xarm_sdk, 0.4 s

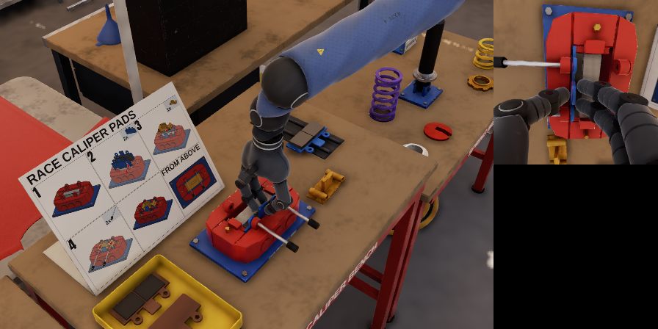R 794 67 102, 6 2 -100, 100 6 6, 8, tips 0 -20 175, 15 11 177, -15 10 177. Base. Camera 220 689 1000, 52 -52 -68, -72 -69 -2
arm.set_servo_cartesian([794.1, 67.4, 102.3, 176.3, -0.7, 93.3])
arm.set_gripper_position(45)
arm.move_thumb(0.0, -20.0, 175.2)
arm.move_index(15.2, 10.9, 176.9)
arm.move_middle(-15.2, 10.4, 177.3)
base.move(0.0, 0.0, 0.0)

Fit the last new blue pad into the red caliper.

arm.set_servo_cartesian([796.2, 62.7, 129.0, 176.3, -0.8, 94.8])
arm.set_gripper_position(475)
arm.move_thumb(0.0, -59.9, 176.2)
arm.move_index(15.2, 53.7, 177.8)
arm.move_middle(-15.2, 54.3, 177.5)
base.move(-0.1, -0.1, 0.0)
